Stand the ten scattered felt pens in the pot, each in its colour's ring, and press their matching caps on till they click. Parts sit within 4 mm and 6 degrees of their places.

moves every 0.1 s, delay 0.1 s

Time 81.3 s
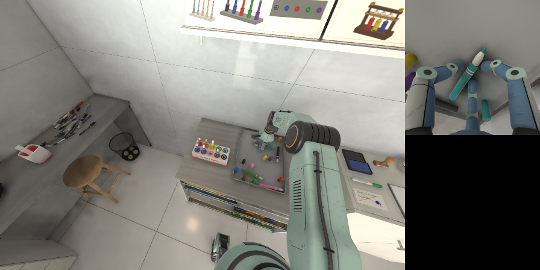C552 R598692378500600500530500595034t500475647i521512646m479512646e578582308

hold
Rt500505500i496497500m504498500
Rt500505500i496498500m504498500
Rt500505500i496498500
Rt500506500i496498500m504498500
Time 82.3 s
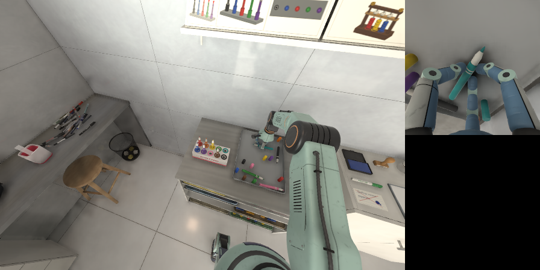C552 R598692378500600500530500595018t500479647i512507647m486509647e578582308

Rt500511495i488494492m513492493
Rt500517492i481489487m520488488
Rt500518491i482487487m518488488
Rt500517492i486489490m515489490
Rm514490490
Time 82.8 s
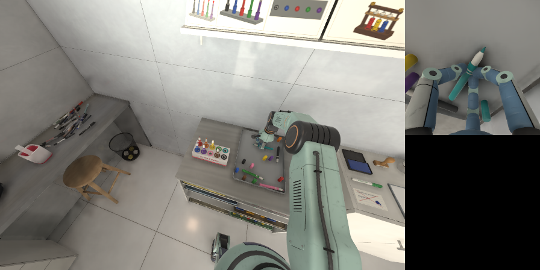C552 R598692378500600500530500595007t500481646i505506643m494506643e578582308

hold
hold
R495485499499500505500
R489468497498500511500
R478459494498498519500
R466463490497496527500
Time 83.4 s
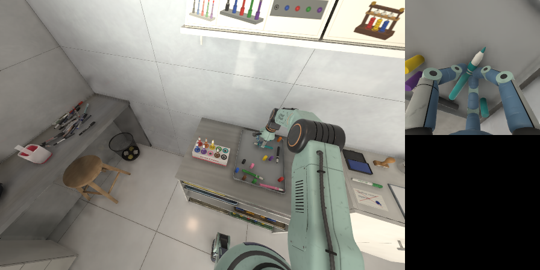C552 R594684376489599499530505595007t500482646i505506643m494506643e579576306

R460466490498495530500
R460470490499494531500
R461474490501494531500
R461476490502494532500
R462478489503494531500
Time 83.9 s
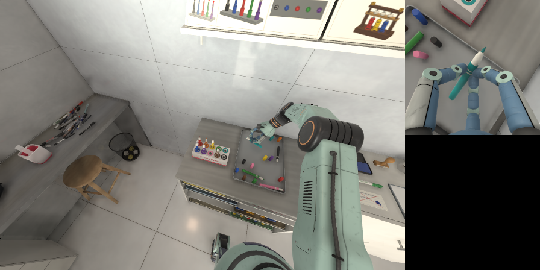C552 R572667371440580494513517598007t500482646i505506643m494506643e583575304

R462480490504494531500
R463481490505495531500
R463483490506496531500
R462485490506497532500
R463488490506497530500
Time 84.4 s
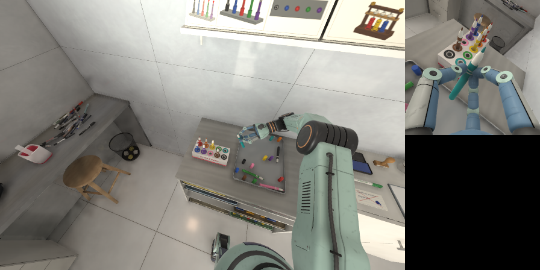C552 R551655366407536492496510599007t500482646i505506643m494506643e584582306

R467492491505498526500
R473495493504499522500
R484498496503500513500
hold
R500500499500500501500
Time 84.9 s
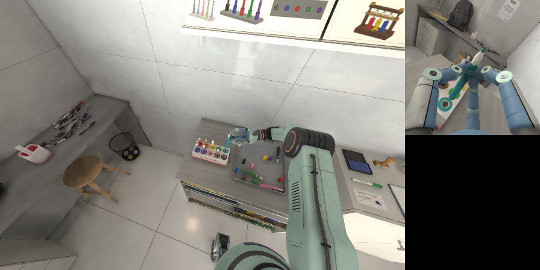C552 R537651362400502491491500600007t500482646i505506643m494506643e580590308

hold
R499502500
R499510498
R498518496
R499521497
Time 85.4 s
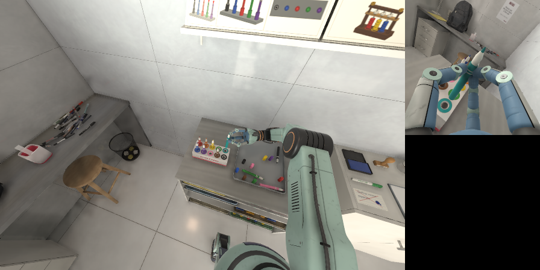C552 R537654361400501491491500600007t500482646i505506643m494506643e580593309

R500519499
R500517499
R500515500
R500516500
R500518500500500498500
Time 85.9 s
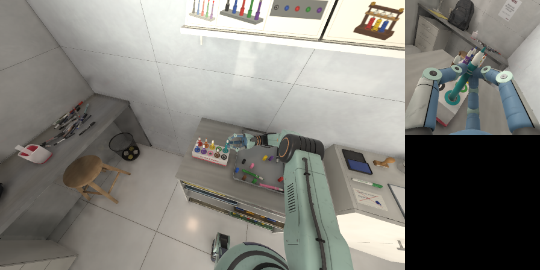C552 R537663361400501491491500600007t500482646i505506643m494506643e580602309

R499516500501500489500
R499512500502500480500
R500508499502500479500
R500506499501500483500
R500504500501500486500
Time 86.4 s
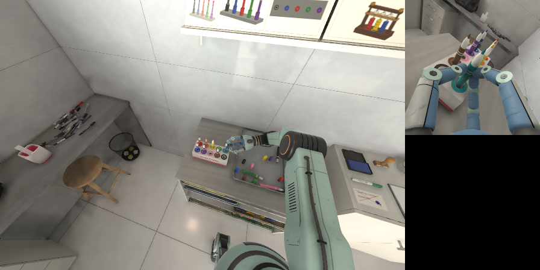C552 R537671361404526492491500600007t500482646i505506643m494506644e579591309

R499502500501500487500i486489489
R499501500501500491500
R499500500
hold
hold
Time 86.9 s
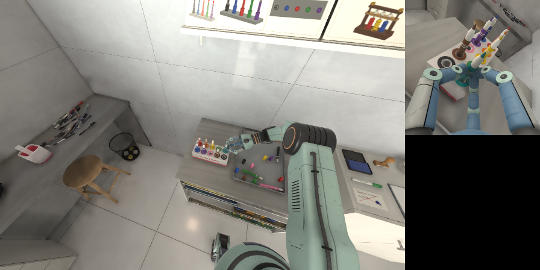C552 R537672361409540492492500600007t500482646i505506643m494507644e577584309

Rt500508496i493494495m507494495
Rt500499500i499500500m501500500
Rt500498500i502501500m498501500
Rt500496500i504502500m497502500
Rt500492500i512505501m490505501
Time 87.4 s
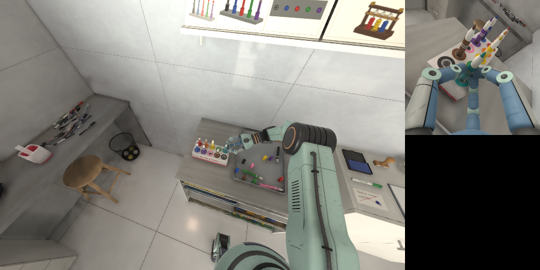C552 R537672361409540492491500600011t500480646i506507644m492507644e577584309

Rt500491500i515506502m489505502
Rt500496500i513505502m490504502
Rt500501500m493502501
Ri503500501m496501501
hold
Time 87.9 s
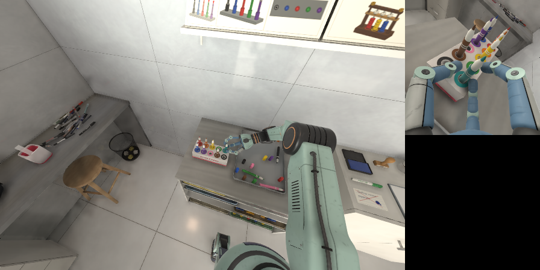C552 R536672361409540492492500600034t500473646i521513646m480512646e577584309

R500492500498501499500
R501476499494502496500m499500500
R504468496488505492500
R508472492481510489500
R512481489477514487500
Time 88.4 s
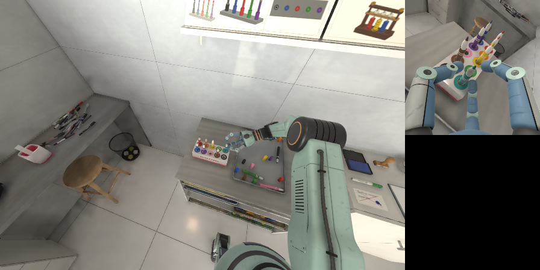C552 R538663360412547492498514599035t500474646i522513646m478513646e576570305

R514486487476516485500
R515489486477517485500
R515492485478517486500
R516494485478519486500
R517495485479520486500
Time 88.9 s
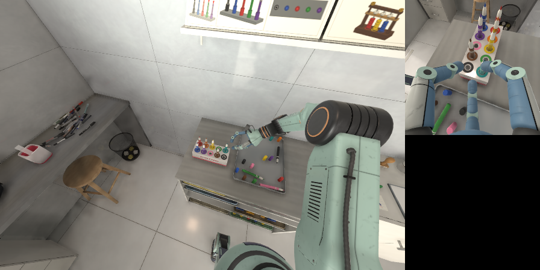C552 R546657352425565494536549579035t500474646i522512646m478513646e575553297

R517496484480521486500
R517497483480522486500
R517499483482523487500
R517500483483524487500
R518500482483525487500
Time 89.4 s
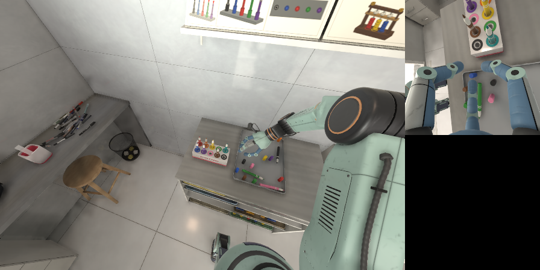C552 R556656343441581496575556535035t500475646i522512646m478513646e574541289

R518501482485525487500
R518502483486525488500
R518503483487526488500
R519504482488528488500
R518504481489528488500
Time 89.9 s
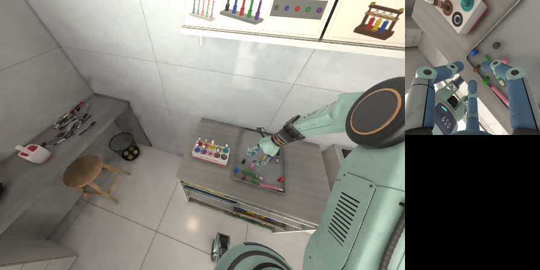C552 R566658333459591498590540480035t500475646i522512646m478513646e573534282

R518505481490528489500
R519506482491529489500
R519507482492530489500
R519508482493530490500
R519509482494530491500
